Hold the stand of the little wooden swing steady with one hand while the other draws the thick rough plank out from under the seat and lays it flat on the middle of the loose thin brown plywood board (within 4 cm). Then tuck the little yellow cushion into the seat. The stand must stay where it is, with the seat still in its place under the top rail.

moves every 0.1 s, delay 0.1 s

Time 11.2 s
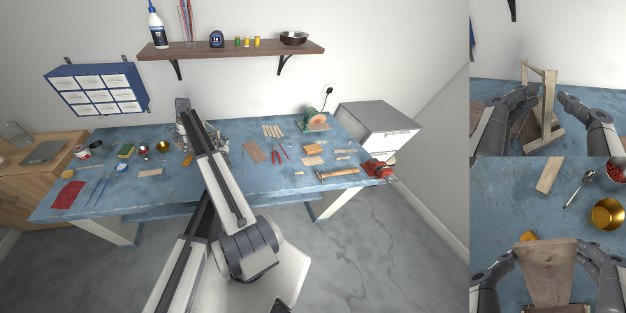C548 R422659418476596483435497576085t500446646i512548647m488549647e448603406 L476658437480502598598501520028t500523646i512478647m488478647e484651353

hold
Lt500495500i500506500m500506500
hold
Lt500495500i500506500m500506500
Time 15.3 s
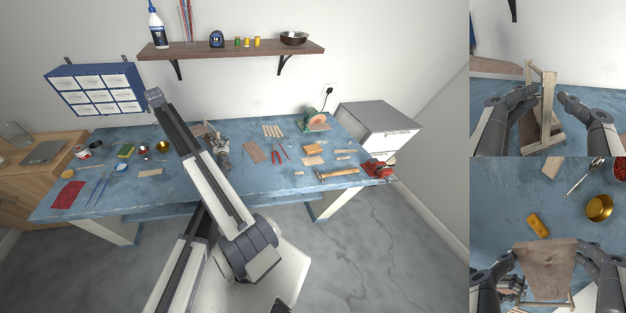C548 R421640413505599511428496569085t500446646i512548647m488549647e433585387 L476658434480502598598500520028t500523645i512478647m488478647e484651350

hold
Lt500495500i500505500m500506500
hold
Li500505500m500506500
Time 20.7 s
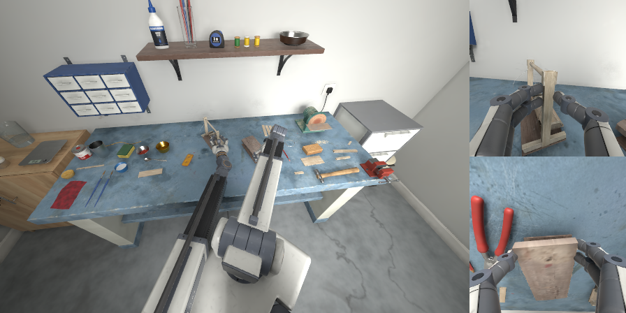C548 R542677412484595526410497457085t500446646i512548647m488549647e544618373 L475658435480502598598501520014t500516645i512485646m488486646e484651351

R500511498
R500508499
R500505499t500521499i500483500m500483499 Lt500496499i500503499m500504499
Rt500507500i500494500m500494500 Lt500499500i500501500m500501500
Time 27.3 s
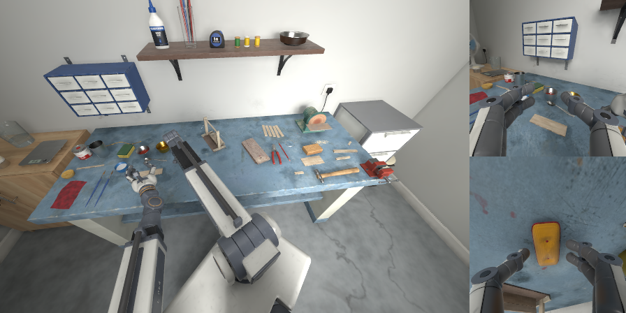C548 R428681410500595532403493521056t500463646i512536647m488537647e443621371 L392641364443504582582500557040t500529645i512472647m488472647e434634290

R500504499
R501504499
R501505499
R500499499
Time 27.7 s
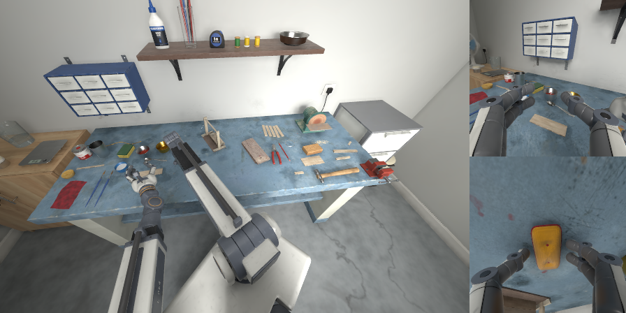C548 R428682410500595532403493521055t500464645i512536647m488537647e443623371 L392641364443504582582500557040t500529645i512472647m488472647e434634290

Rt500499500
hold
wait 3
Rt500501500i500498500m500498500
Rt500510500i500490500m500490500
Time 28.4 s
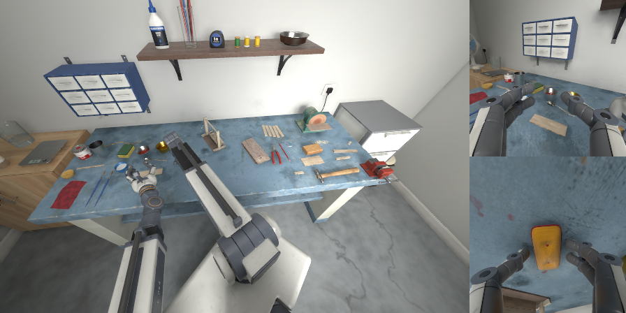C548 R428682410500595532403493521055t500463645i512536647m488536647e443623371 L392641364443504582582500557040t500529645i512472647m488472647e434634290

Rt500512500i500488500m500488500
Rt500512500i500489500m500488500
Rt500502499i500498499m500498499
Rt500502499i500497499m500498499
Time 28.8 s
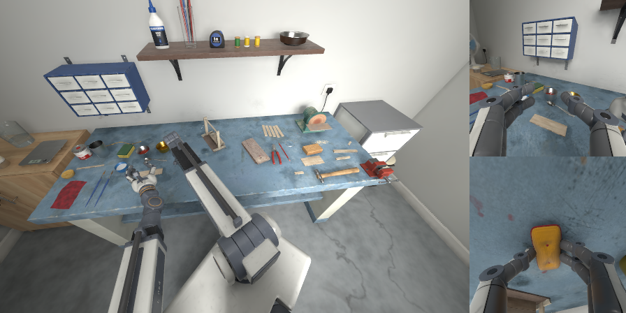C548 R428682410500595532403493521035t500474645i512526647m488525646e443623371 L392641364443504582582500557040t500529645i512472647m488472647e434634290

R501498499
R501495499i500497500m500498500
R501490499t500502500i500497500
R501483498
R501477497
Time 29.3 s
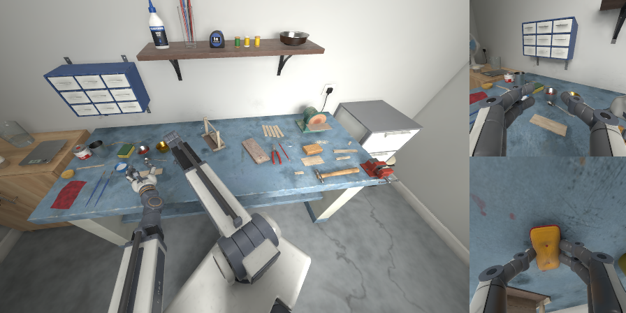C548 R428680410500595532403493521032t500475645i512524647m488524646e443620371 L392641364443504582582500557040t500529645i512472647m488472647e434634290

R501475496
R502477496
R501483498
R501492499
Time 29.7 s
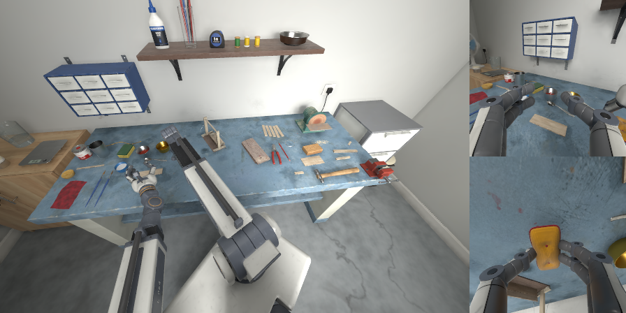C548 R429671409500595532403493521032t500475645i512524647m488524646e444613370 L392641364443504582582500557040t500529645i512472647m488472647e434634290

hold
hold
R503494502500499501500
R507487506500497502500
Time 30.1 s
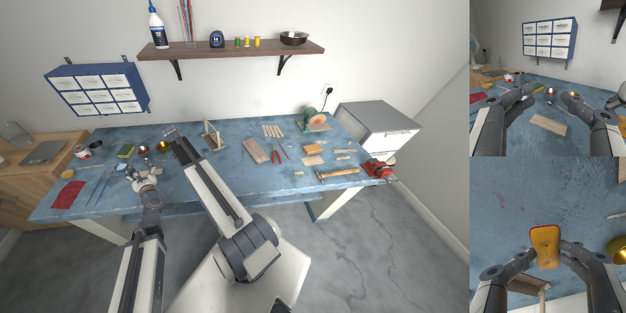C548 R429670409500595532402493521032t500475645i512524647m488524646e445612370 L392641364443504582582500557040t500529645i512472647m488472647e434634290

R513478511499495503500
R519471516499494504500
R523463521499492505500
R526458524499490506500
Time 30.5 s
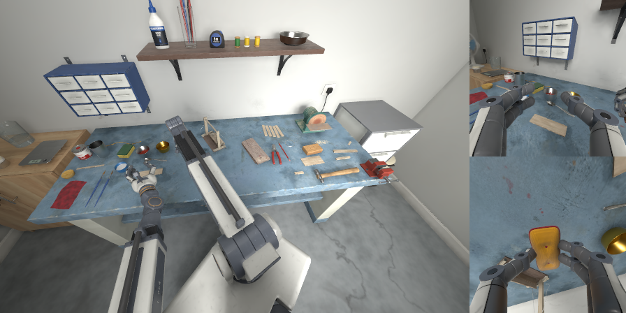C548 R436657416491595530402487512032t500475645i512524647m488524646e455602377 L392641364443504582582500557040t500529645i512472647m488472647e434634290

R528457526500490506500
R530460527500490507500
R533467529500489507500
R535474532501487508500
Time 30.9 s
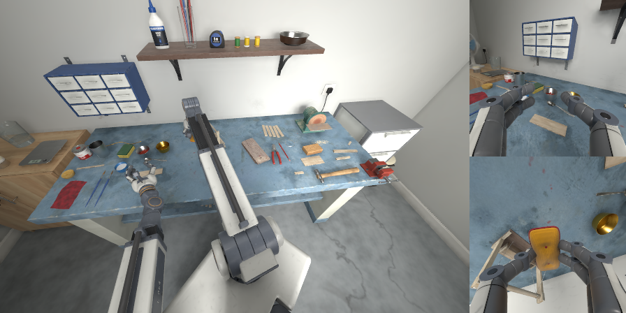C548 R446643426479594527402478498032t500475645i512524647m488524646e471589389 L392641364443504582582500557040t500529645i512472647m488472647e434634290

R538481535501487509500
R540488536502487510500
R539496536503486511500
R538503535505487511500
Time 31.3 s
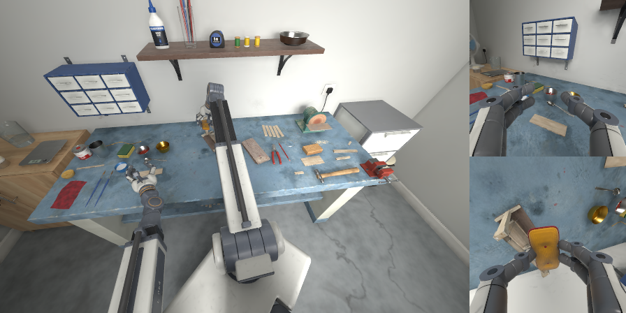C548 R464636444458588522410463476031t500475645i512524647m488524646e494587406 L392641364443504582582500557040t500529645i512472647m488472647e434634290

R536510533506488512500
R532516530506489512500
R525524526506491509500
R518530521505493507500
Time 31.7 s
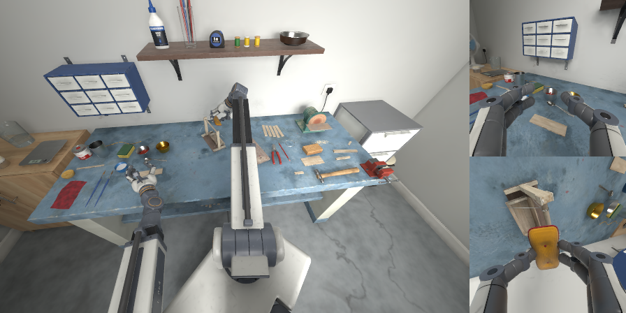C548 R476641456442579521421453460031t500475645i512524647m488524646e513598420 L392641364443504582582500557040t500529645i512472647m488472647e434634290

R510534515
R504535511501498501500
R499534507500499499500
R497532504
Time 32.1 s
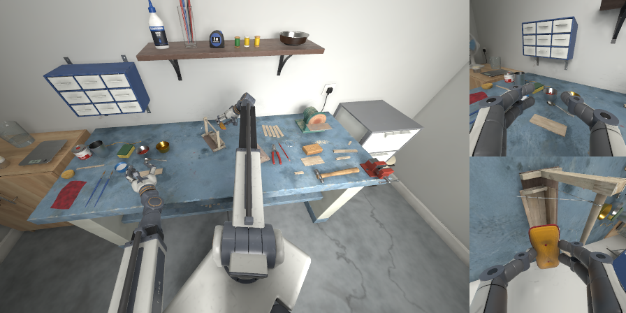C548 R479658463437576519426451454031t500475645i512524647m488524646e517613426 L392641364443504582582500557040t500529645i512472647m488472647e434634290

R495527501499500499500
R495521499499500499500
R497513499
R498508499500500499500
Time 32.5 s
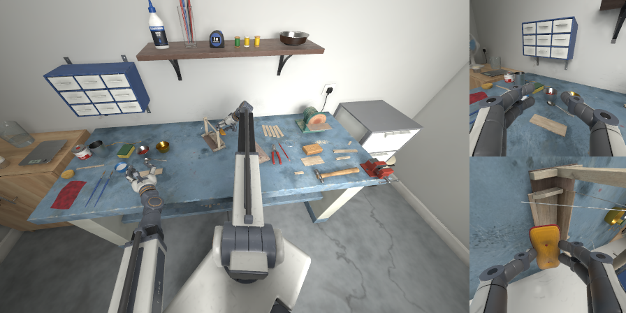C548 R478668464438576519426451455031t500475645i512524647m488524646e516621427 L392641364443504582582500557040t500529645i512472647m488472647e434634290

R499503499
hold
hold
hold
hold
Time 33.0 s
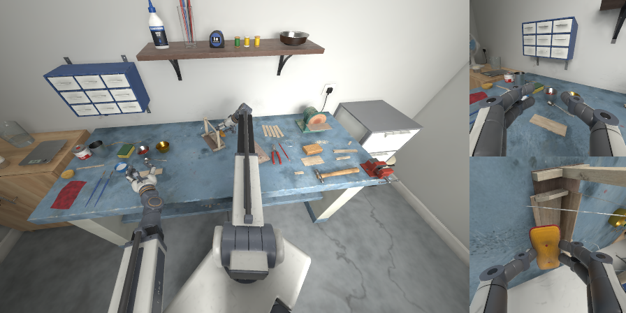C548 R477670464439577518425451455031t500475645i512524647m488524646e515622428 L392641364443504582582500557040t500529645i512472647m488472647e434634290

hold
R499497498
hold
R500498499
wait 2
R497501497499500499500
R494503495
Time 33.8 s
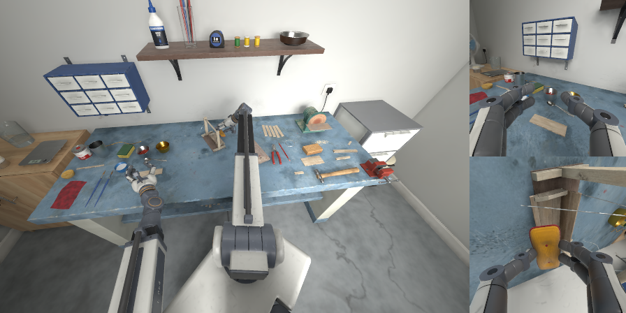C548 R477670463439577518425452455031t500475645i512524647m488524646e514622427 L392641364443504582582500557040t500529645i512472647m488472647e434634290

R490506494498499498500
R488509493498499498500
R488510492498499498500
R489510492498499498500
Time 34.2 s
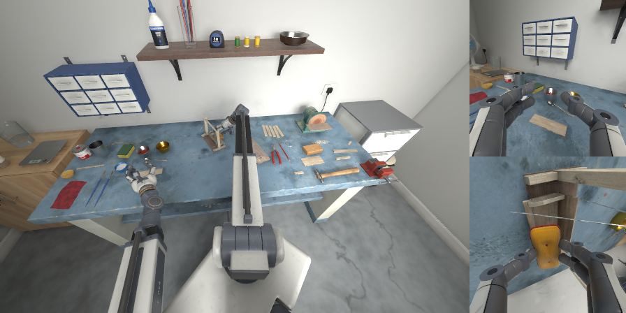C548 R473674461441579515424452455031t500475645i512524647m488524646e510624427 L392641364443504582582500557040t500529645i512472647m488472647e434634290

R490508493498499498500
R491506494
R492502494498500500500
R492499494498499500500
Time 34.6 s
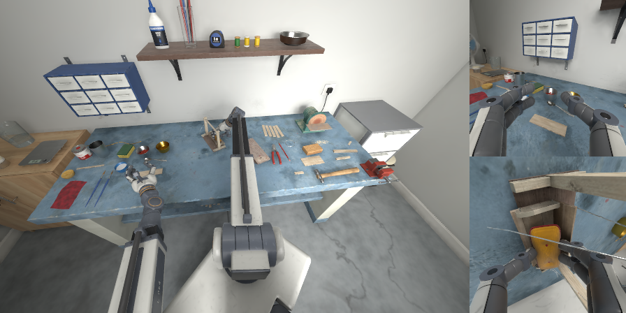C548 R469678458442581513424453456031t500475645i512524647m488524646e506627426 L392641364443504582582500557040t500529645i512472647m488472647e434634290

R492497495498499500500
R494497496
R497498497499500500500t500499500i500501500m500501500
Rt500496500i500505500m500505500
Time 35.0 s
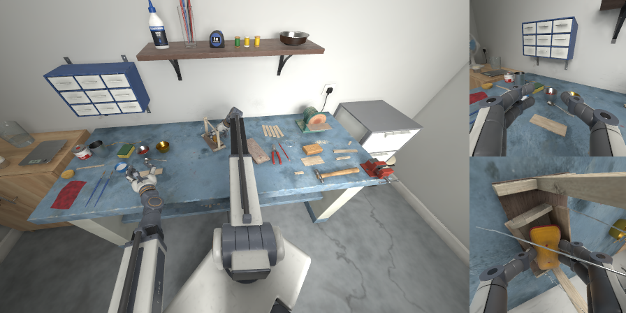C548 R466677457442581510424452456031t500475645i512523647m488524646e503626426 L392641364443504582582500557040t500529645i512472647m488472647e434634290

Rt500493500i500507500m500507500
Ri500507500
Rt500495500i500506500
Rt500495501i500506500
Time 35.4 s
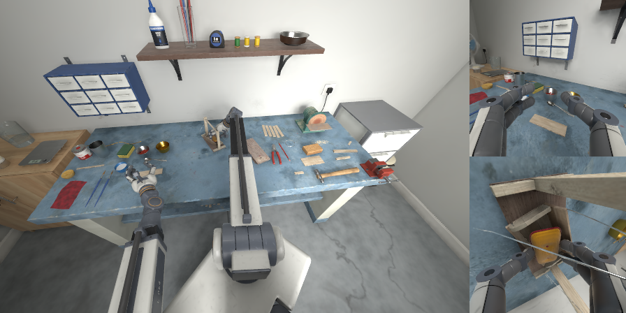C548 R466677457442581510424451457041t500470645i512528646m488530646e503626426 L392641364443504582582500557040t500529645i512472647m488472647e434634290

hold
Ri500505500
Rt500495501i500505501
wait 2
R502498500501500498500t500495501
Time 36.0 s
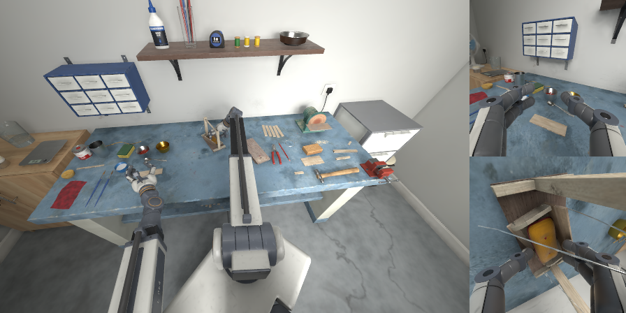C548 R466677457442581510424451457044t500469645i512531646m488531646e504626426 L392641364443504582582500557040t500529645i512472647m488472647e434634290

R506496502503500496500
R512493504505500492500t500499500i500501500
R518492505505499488500t500502500i500498500
R522494506504498484500t500503500i500497500
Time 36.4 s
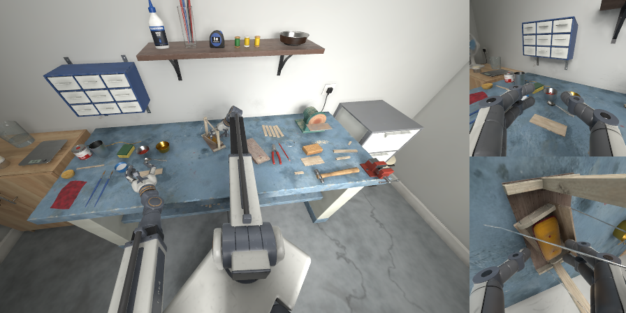C548 R470676458450585514420460454050t500465646i512534647m488531646e503622425 L392641364443504582582500557040t500529645i512472647m488472647e434634290

R524497507503498482500
R522503506502499483500
R517508504502499486500
R507510501501499491500
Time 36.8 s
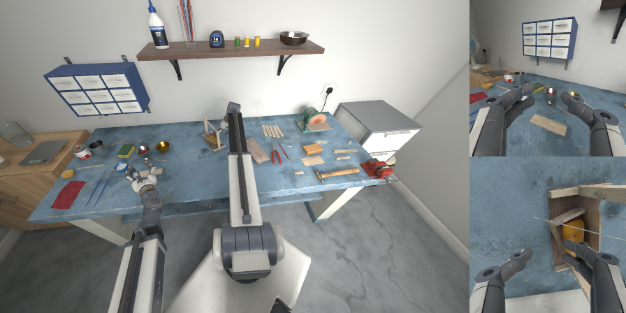C548 R480677462471594516415482451046t500468646i512531647m488531646e500619427 L392641364443504582582500557040t500529645i512472647m488472647e434634290

R499509497500500496500
R495505494499500498500
R493500493498500498500
R492498493
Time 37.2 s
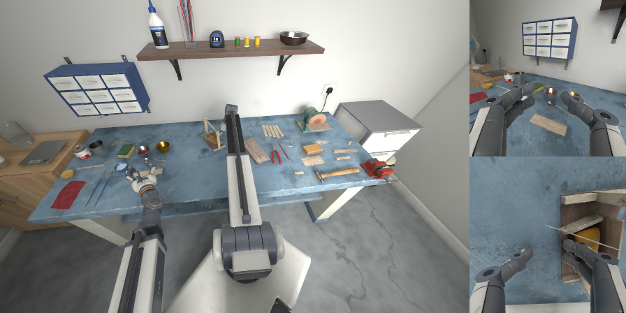C548 R480681461477596516414488451046t500468646i512531647m488531646e497621426 L392641364443504582582500557040t500529645i512472647m488472647e434634290

R492498493499500499500
R494499494
R496498496499500500500
R498498497
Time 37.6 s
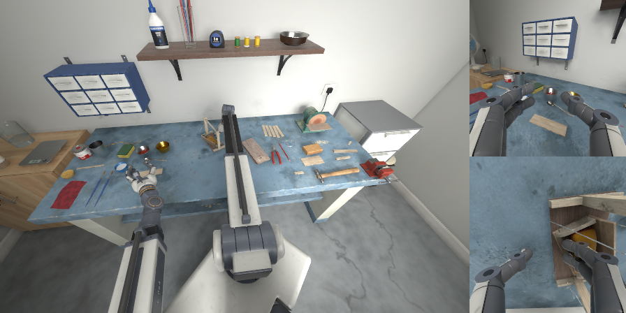C548 R477681458478597514414488451046t500468646i512531647m488531646e494621425 L392641364443504582582500557040t500529645i512472647m488472647e434634290

hold
hold
hold
R503496501501500500500
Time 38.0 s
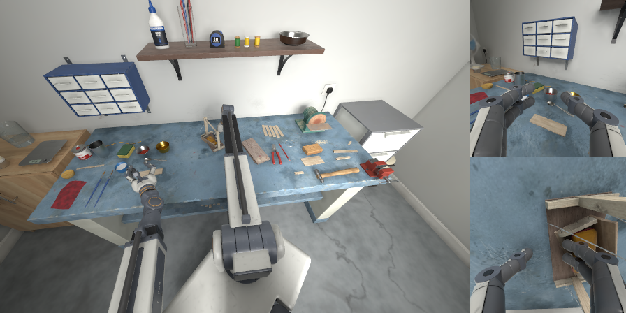C548 R477680458478597514414487451046t500468646i512531647m488531646e494621425 L392641364443504582582500557040t500529645i512472647m488472647e434634290

R507491502502500500500
R511481504503500499500
R514471505504500499500
R514460505504500498500
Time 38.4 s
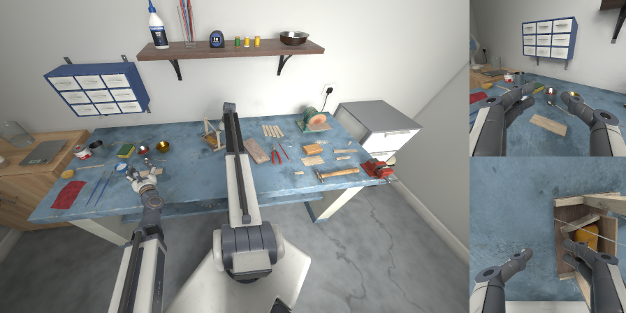C548 R481674460479596518414490450046t500468646i512531647m488531646e497615425 L392641364443504582582500557040t500529645i512472647m488472647e434634290

R512452503503500498500
R506447501503500497500
R499446498502500496500
R489448493501500496500
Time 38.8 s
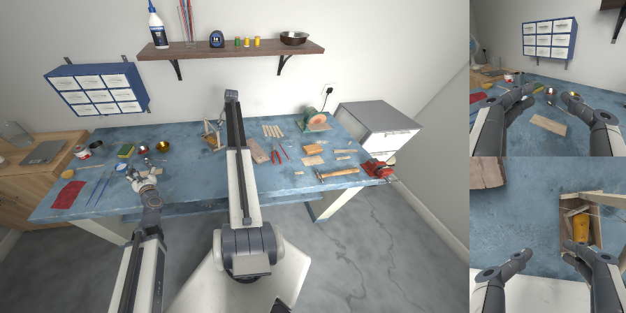C548 R484653461483596521413496450046t500468646i512531647m488531646e497597423 L392641364443504582582500557040t500529645i512472647m488472647e434634290

R479452489500500495500
R469463485500500495500
R461475482500500495500
R454486479501500495500
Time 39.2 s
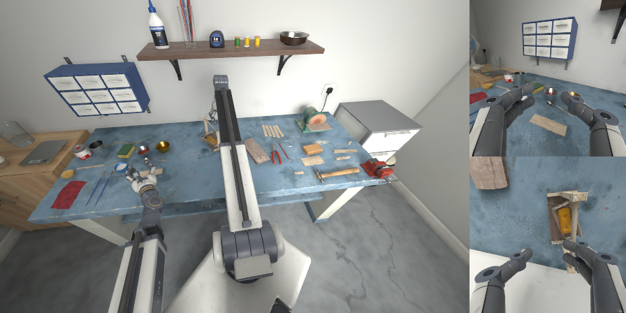C548 R472637455490597522413502450046t500468646i512531647m488531646e484583418 L392641364443504582582500557040t500529645i512472647m488472647e434634290

R449494478501500496500
R449502479501500496500
R451509481502500495500
R455520485502500495500
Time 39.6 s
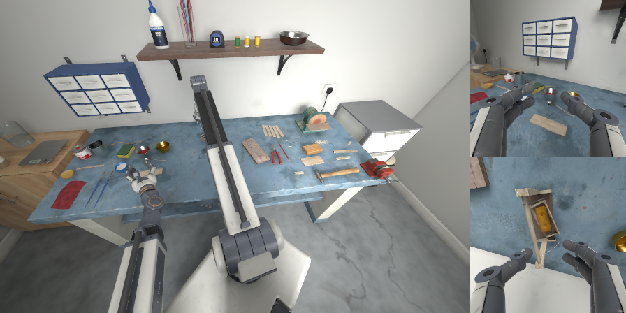C548 R448639446498597524414511450046t500468646i512531647m488531646e462584410 L392641364443504582582500557040t500529645i512472647m488472647e434634290

R460530489501500495500
R469539494501500496500
R478544498501500497500
R487547500501500498500
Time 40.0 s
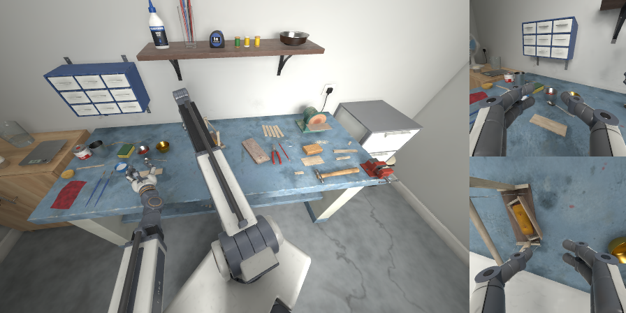C548 R437654444503597525414516451046t500468646i512531647m488531646e447598407 L392641364443504582582500557040t500529645i512472647m488472647e434634290

R493547502
R497542503501500500500
R499534503
R500522502
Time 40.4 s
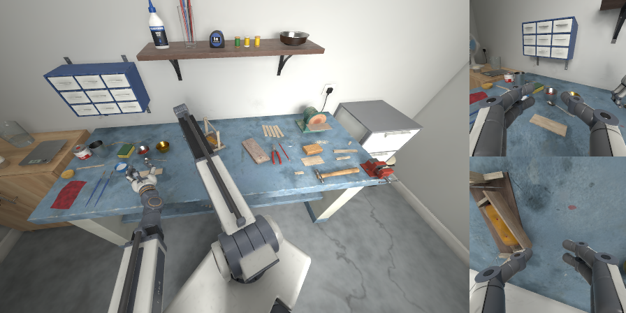C548 R435673445505596526414517451046t500468646i512531647m488531646e445614408 L392641364443504582582500557040t500529645i512472647m488472647e434634290

R501511501
R502504500
hold
hold
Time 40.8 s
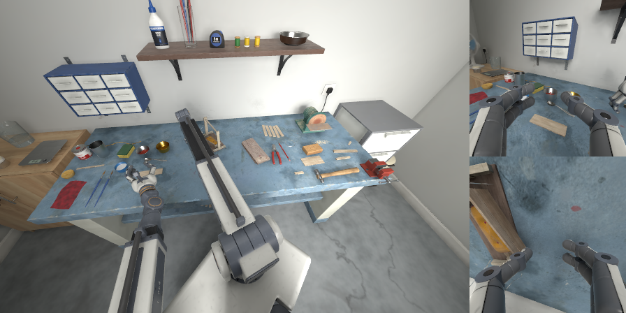C548 R435677446504596526414517451046t500468646i512531647m488531646e445618408 L392641364443504582582500557040t500529645i512472647m488472647e434634290

R500498499
hold
R502498501
R504498503
R506498506501501500500
R507498507
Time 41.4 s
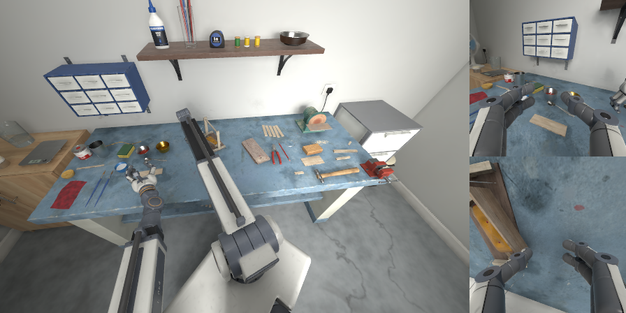C548 R437677448505596527414517452046t500468646i512531647m488531646e446618409 L392641364443504582582500557040t500529645i512472647m488472647e434634290

R507499507501500500500
R507499507
R507498507501500501500
R507498507501500501500
